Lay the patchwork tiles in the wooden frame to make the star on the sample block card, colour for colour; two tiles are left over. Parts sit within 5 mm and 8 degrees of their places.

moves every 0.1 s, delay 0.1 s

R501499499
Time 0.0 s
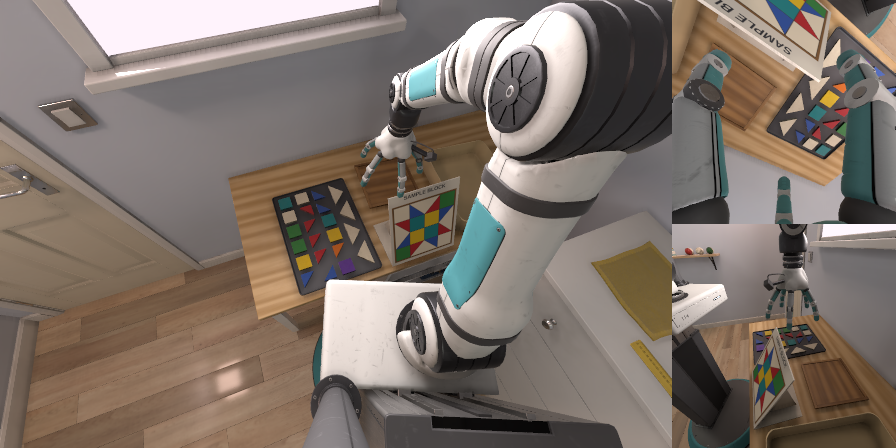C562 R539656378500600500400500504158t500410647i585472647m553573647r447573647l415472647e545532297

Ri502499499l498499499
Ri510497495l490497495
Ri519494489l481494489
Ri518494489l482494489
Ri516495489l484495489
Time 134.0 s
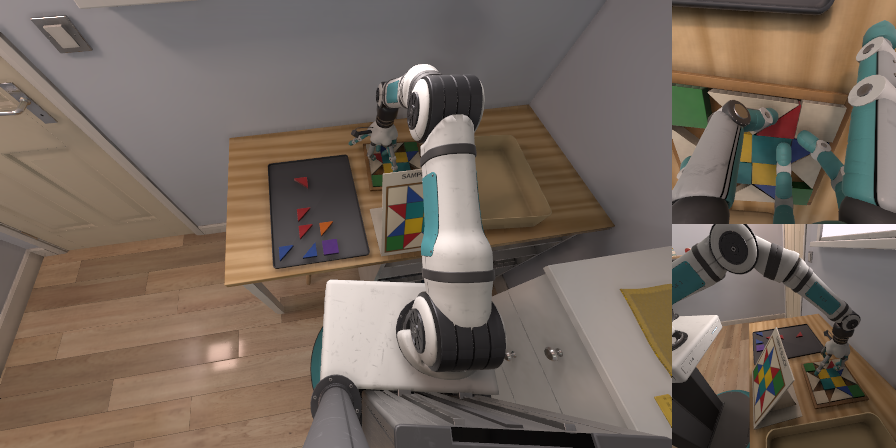C562 R540695428500600500568500574032t500476646i605465636m514519646r486520646l393465635e544576343

hold
hold
R501496499m500501500
R500493499t500501500i508498493m500500501r501500500l493498494
R496489497i507498494m499499500l494498495
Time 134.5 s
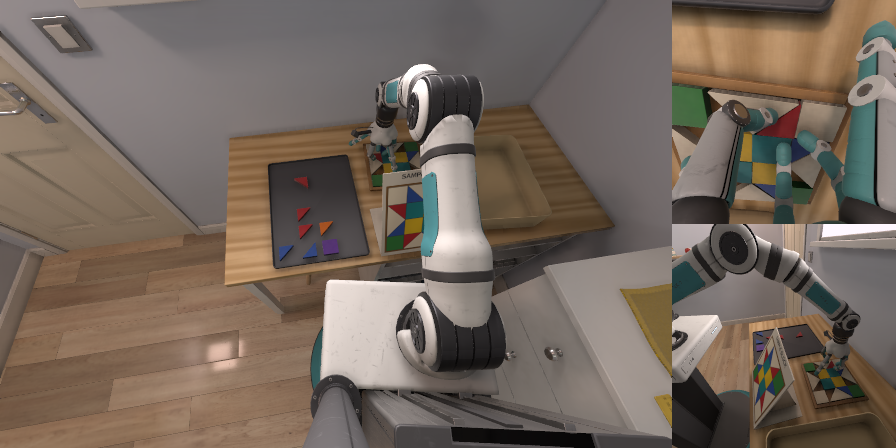C562 R540695428500600499568500574033t500476646i605465636m514519646r486520646l394465635e544576343

R489488494i505499496l496499496
R476488489501499500500i503499497r499500500l497499497
R465491485500498500500r500499500
R455493481500498500500
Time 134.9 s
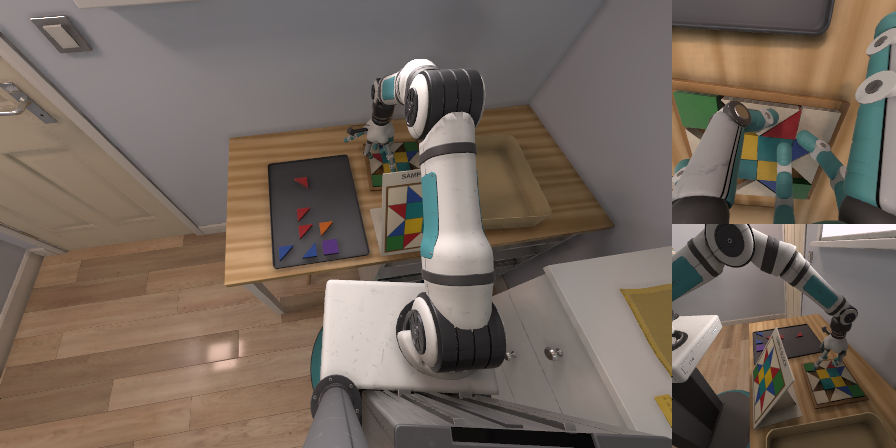C562 R537691426500600500567500574031t500477646i611464631m514519646r486520646l389464631e541571341

R449495479500498500500i501500499
R447496477500497501500
R446497478500497501500
R446499477500497500500
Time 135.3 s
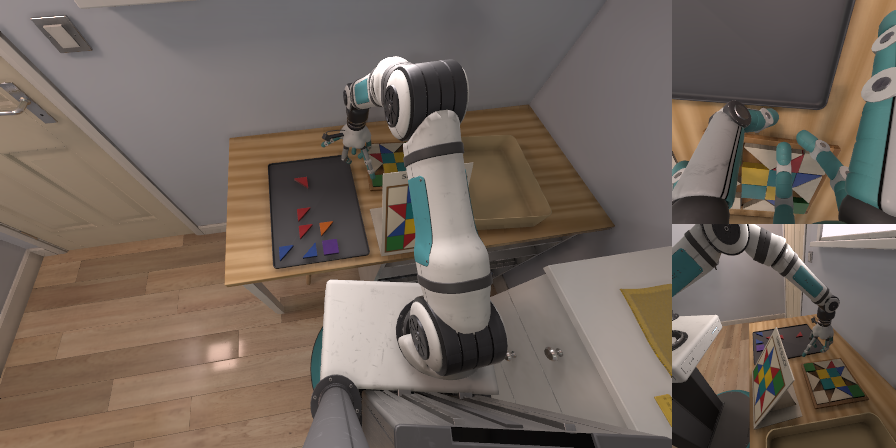C562 R514689418500600500564499576030t500477646i613463629m513519646r486519646l387463629e531566336

R446500477
R447502478500498501500
R448503479499497501500
R453505480499497501500
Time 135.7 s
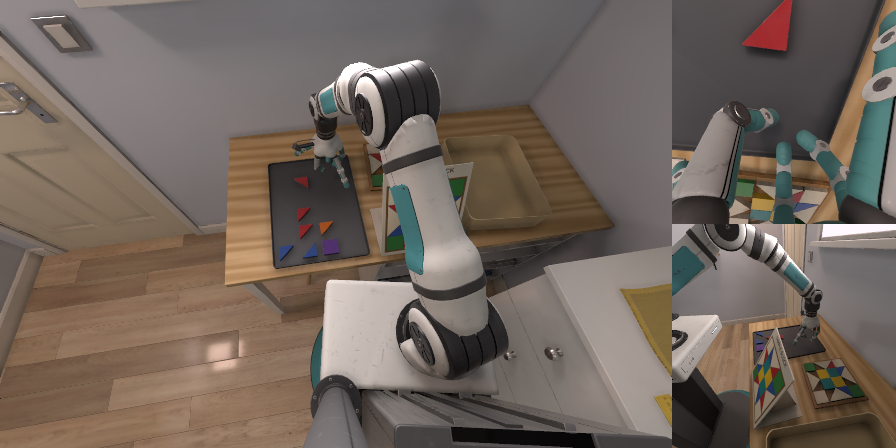C562 R490689408501600501562499579030t500477646i613463629m513519646r486519646l387463629e520565332

R460506482500498501500
R472509487
R484509493500499500500
R494506497
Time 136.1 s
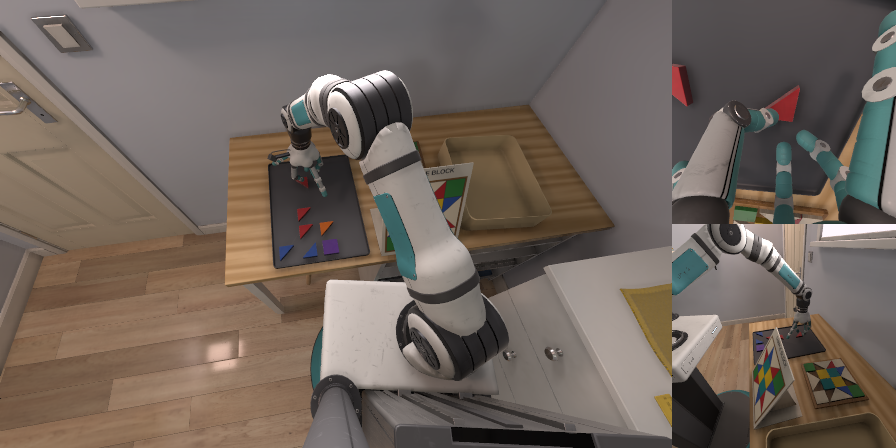C562 R474692402500600500559500580030t500477646i613463629m513519646r486519646l387463629e512568330

R499501498
hold
hold
R501502499
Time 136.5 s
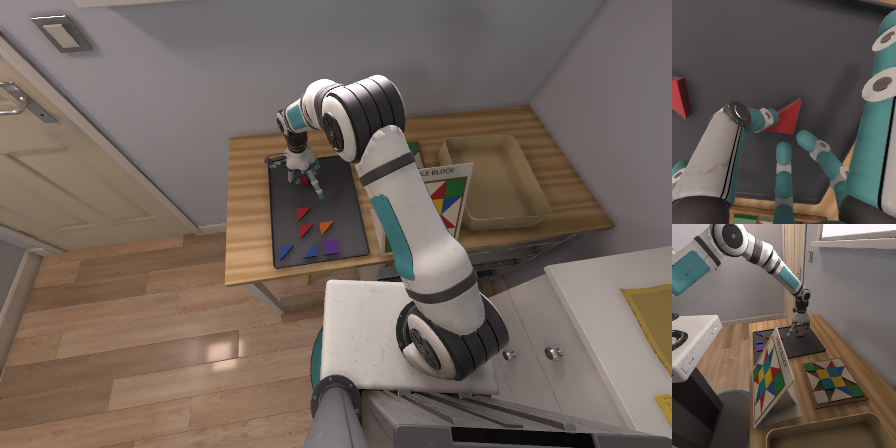C562 R471694401500600500559500581030t500477646i613463629m513519646r486519646l387463629e510569330

R501506499
R501508499
R501507499
R501505499
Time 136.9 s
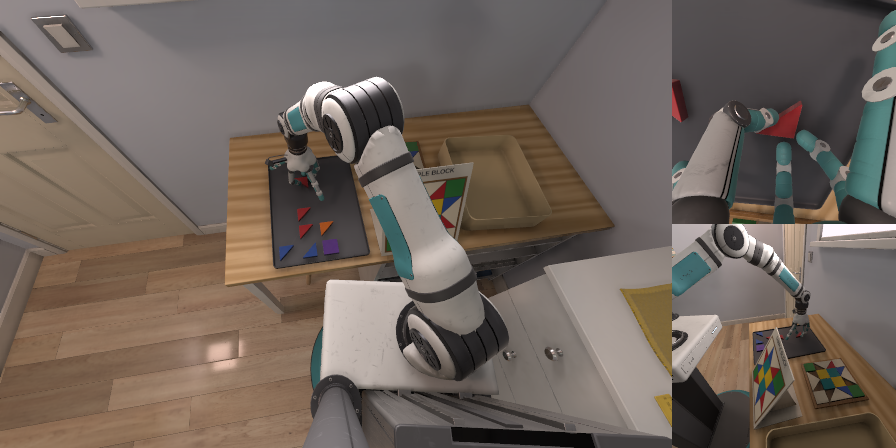C562 R471697401500600500559500581030t500477646i613463629m513519646r486519646l387463629e510570331

R501503499t500501500m499499500
R501501499t500505500m497496500r502497500
R501500499
R501500499t500505500m497496500r502497500
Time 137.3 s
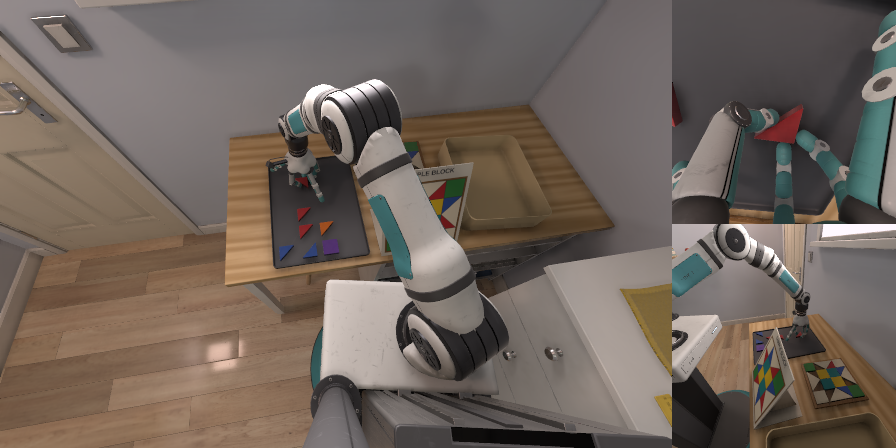C562 R471699401500600500559500581029t500478646i613463629m513518646r486518646l387463629e510572331

Rt500501499m499499499r501500500
Rt500502498i498501502m499498498r501499499l502501502
Ri496501503l504501503
Rt500502499i496501504m499498499l504501504
R501496499i496501503l503501503
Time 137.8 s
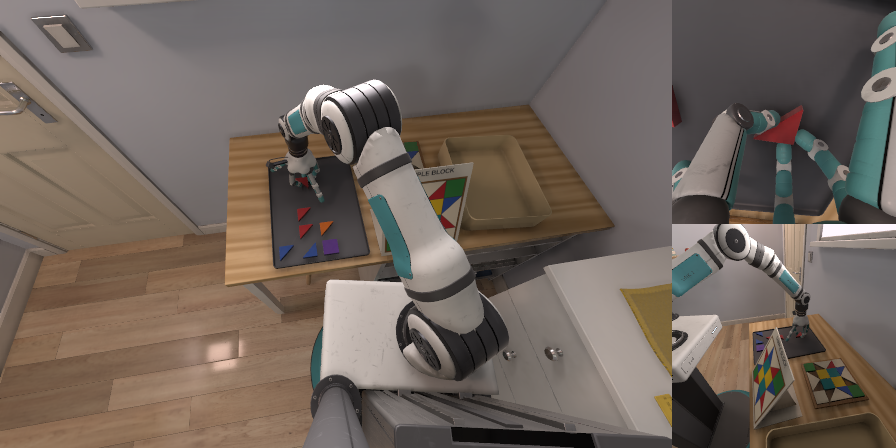C562 R471699401500600500559500581026t500479646i612464630m512517647r487518647l388463630e510572331

R501492499
R501488499l500501500
R501487500500501500500
R506488502500503500500
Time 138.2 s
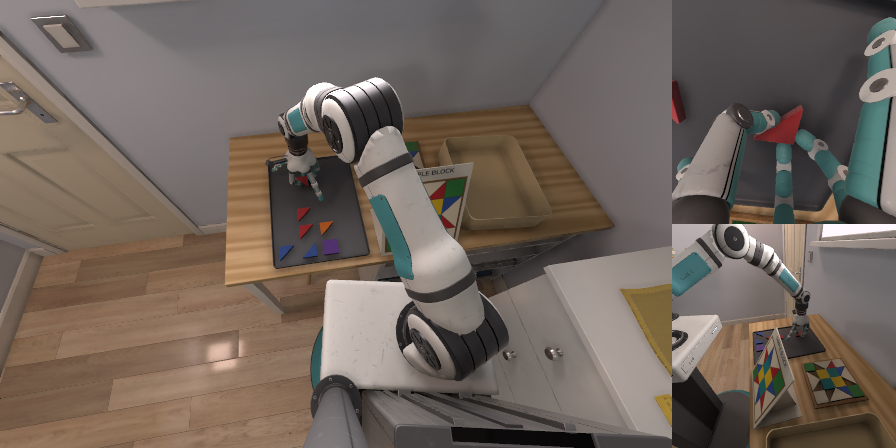C562 R471697401500600500559500581026t500479647i607465634m512517647r487518646l391465633e510570331

R513490504500506500500
R525492508500512501500
R537493514500518501500
R548494518500523500500
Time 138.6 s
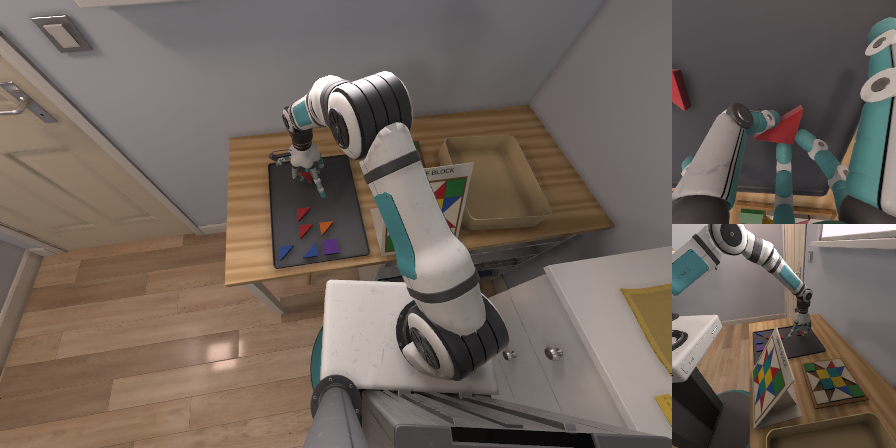C562 R476693403500600500567500575026t500479647i607465634m512517647r487518646l394466635e514567331

R553496519500526499500
R555496520500527499500
R556496521501527500500
R556497521501527500500
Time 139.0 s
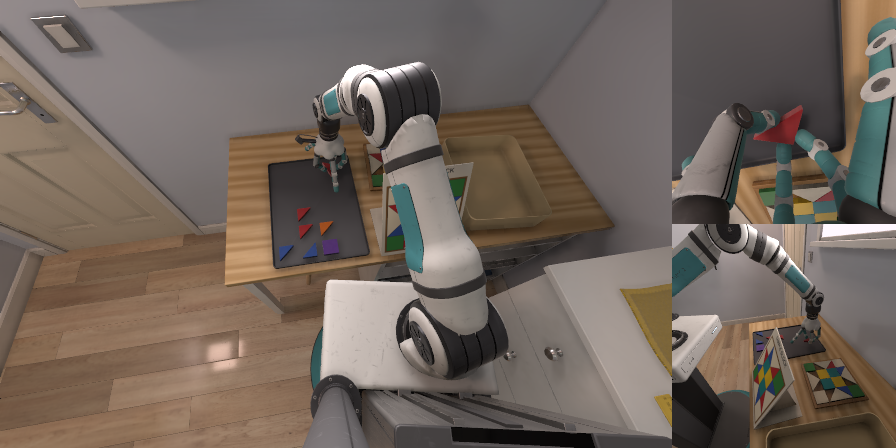C562 R498691411500600499589500545026t500479647i607465634m512517647r487518646l394466635e524566334

R556498520500528500500
R556499520500528500500
R556499521500527499500
R555499521500527499500
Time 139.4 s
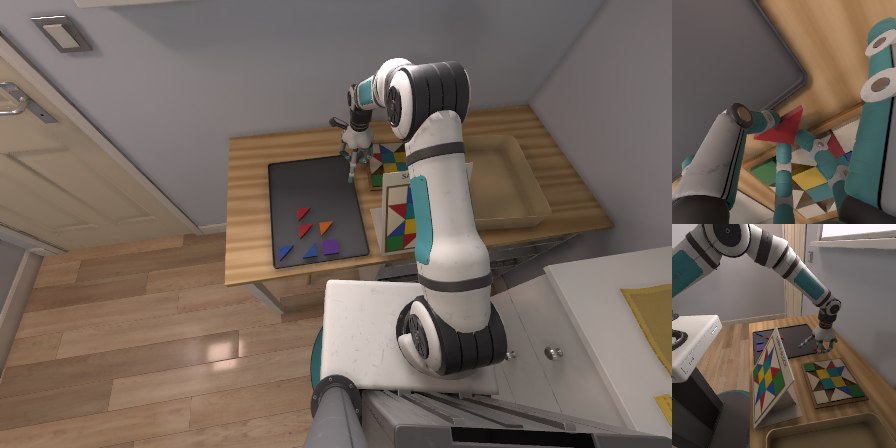C562 R519690419499600500599501510026t500479647i607465634m512517647r487518646l394466635e535568338

R555500520500527500500
R556501521501527500500
R555502520501527499500
R549503518500524499500
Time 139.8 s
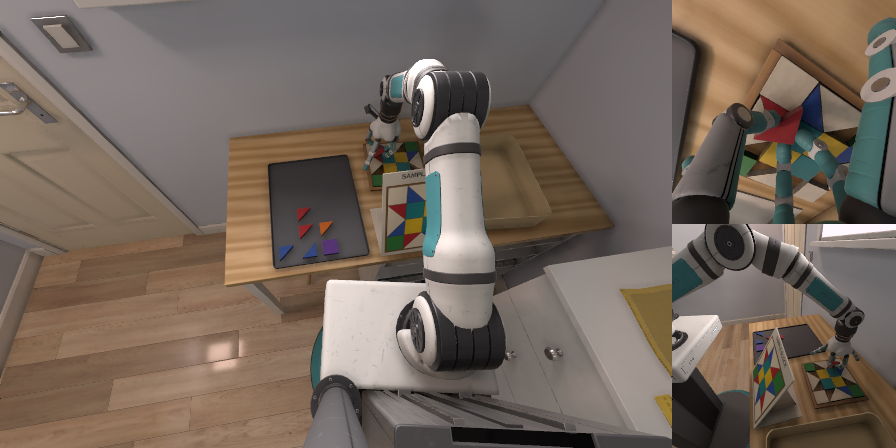C562 R542691428499600499595500470026t500479647i607465634m512517647r487518646l394466635e547575343

R542503515500520500500
R530504511501514500500
R518504506501509499500i500500501m498499499l497498497
R508503502
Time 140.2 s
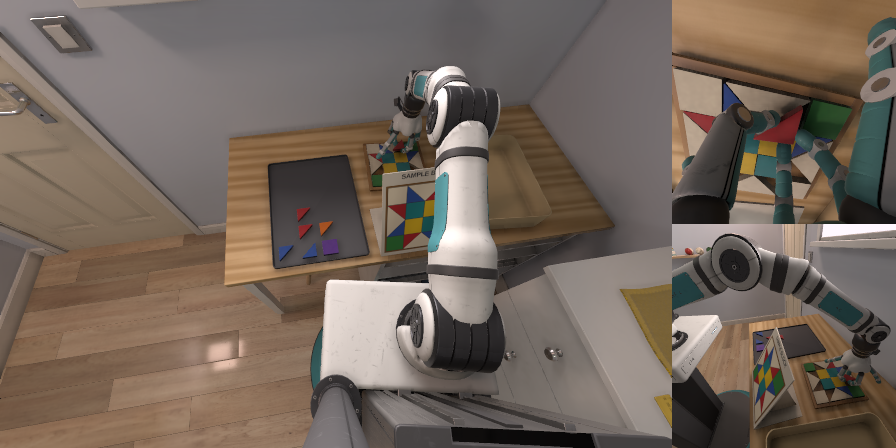C562 R562692436499600500580500440026t500479647i607465634m512517647r487518646l394466635e555583346

hold
Ri500500499
hold
hold
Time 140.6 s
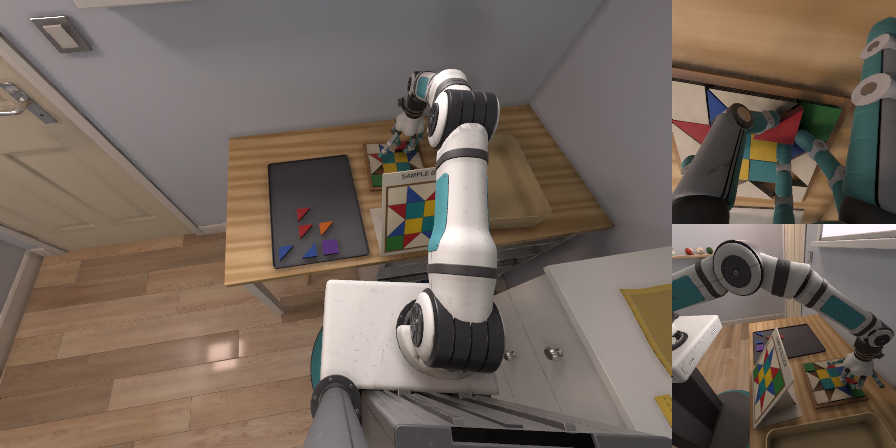C562 R565694437500600500577500436026t500479647i608465634m512517647r487518646l394465635e556585346

Ri500501500
hold
R499498499
hold
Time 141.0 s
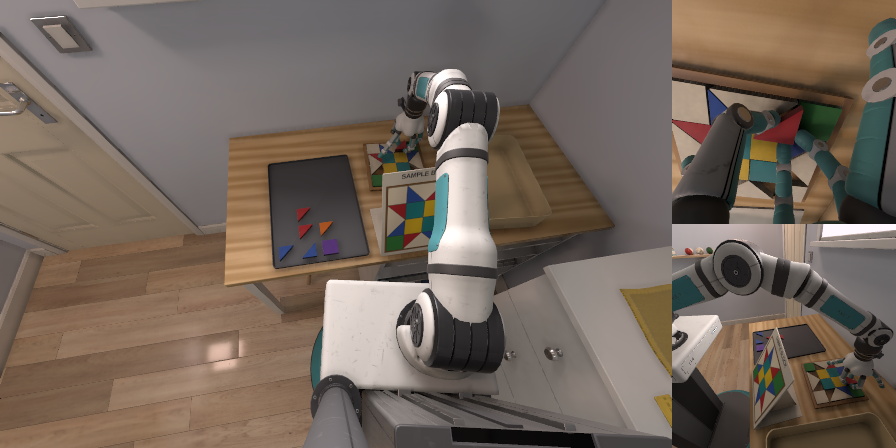C562 R565694437500600500577500436026t500479647i607466634m512517647r487518646l394465635e556585346

hold
hold
R501500498503500504500
R501501497505499506500
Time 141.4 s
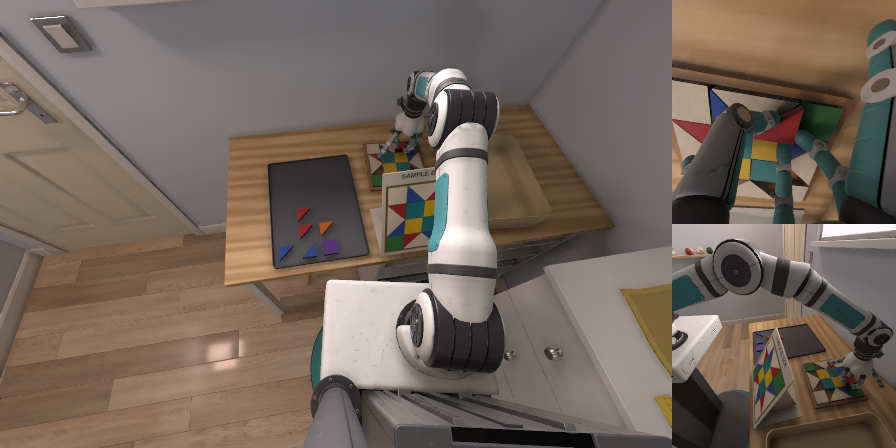C562 R564694437500600500577500436026t500479647i607466634m512517647r487518646l394465635e555585346

R502501497506499506500
R501501498505500506500
R503501497
R504500497
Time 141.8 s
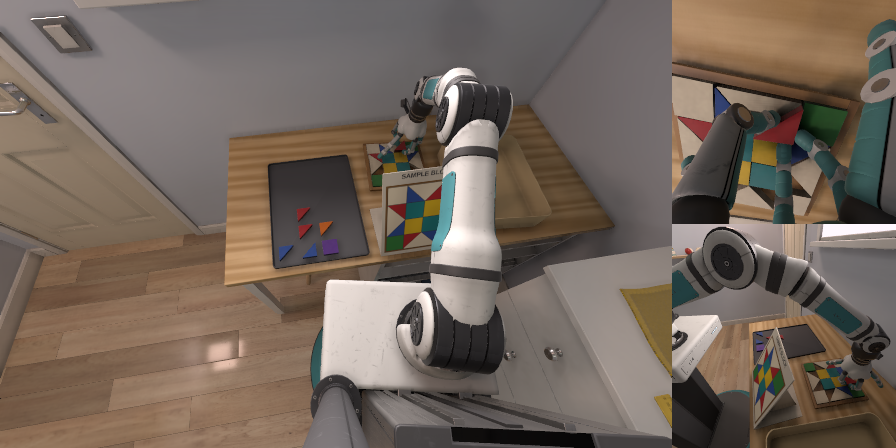C562 R565695437491599508577512437026t500479647i607466634m512517646r487517646l394465635e558581345

R502500498499500498500
R500500499497500496500
R498500501495500494500
R498501502494500493500t500501500i500499500m500499500l497499498
